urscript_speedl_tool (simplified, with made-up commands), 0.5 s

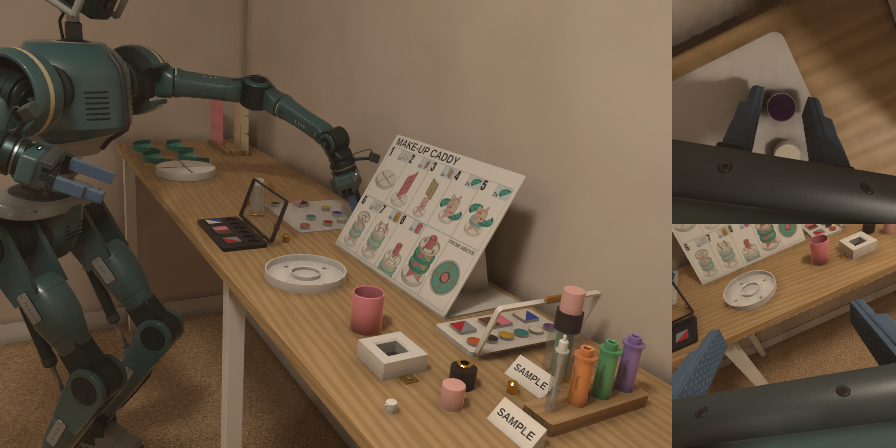R -371 285 1009, 92 35 19, 20 1 -98, 110. L 98 482 1597, 39 92 -7, -18 0 -98, 36. Base. Camera 509, 2 31 95, 100 -7 0

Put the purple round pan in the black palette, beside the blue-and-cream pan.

right: speedl(in_tool([0.000, 0.000, 0.000, 0.00, 0.00, 0.00]), a=5)
right: rq_move(0)
left: speedl(in_tool([-0.001, 0.000, 0.003, 0.00, -0.02, 0.00]), a=5)
left: rq_move(207)
set_base([0.000, 0.000, 0.000])
